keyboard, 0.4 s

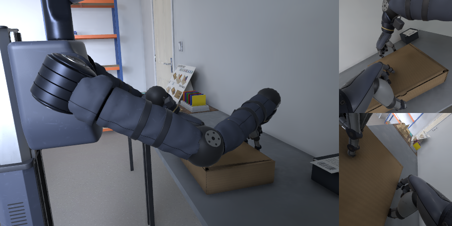R 284 367 886, 17 98 4, -24 0 97, 39, tips 15 10 125, 15 84 126, 6 44 67, -10 41 59, -21 41 54. L 81 344 840, 14 97 -21, -97 9 -24, 59, tips 15 3 124, 15 -98 125, 6 -44 74, -10 -40 66, -22 -39 59. Base. Camera 433, -1 25 97, 100 4 0

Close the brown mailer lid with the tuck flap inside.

R> z13 thumb 0 -5 0 index 0 6 0 middle 0 1 1 ring -1 1 2 little 0 -1 2 L> f8 i1 l2 x2 index -1 1 0
